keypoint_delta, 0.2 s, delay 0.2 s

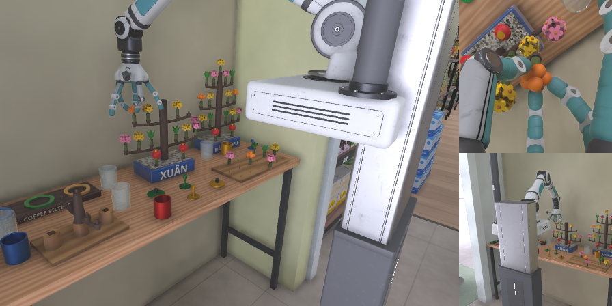R -318 229 1026, 0 100 0, -70 0 72, 27, tips 0 -21 146, 89 -29 145, 13 17 145, -13 18 145, -89 -29 145. Base. Camera 500, 2 34 94, 100 -5 0

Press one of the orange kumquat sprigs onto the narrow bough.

R498509497488501511510501489t500528481i500500500m484478482r516478482l500500500 B500500500
